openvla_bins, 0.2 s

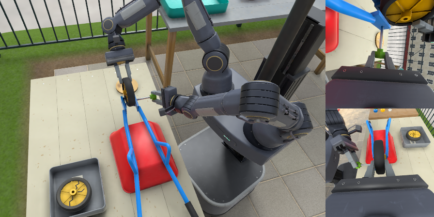R -152 -116 1021, 25 97 -2, -93 24 -27, 27. L -35 -53 1090, -66 -22 72, -10 -92 -38, 26. Base. Camera 1652, 6 -63 -78

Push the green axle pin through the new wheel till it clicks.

128 130 131 128 128 128 1 128 128 128 128 128 128 0 128 128 128
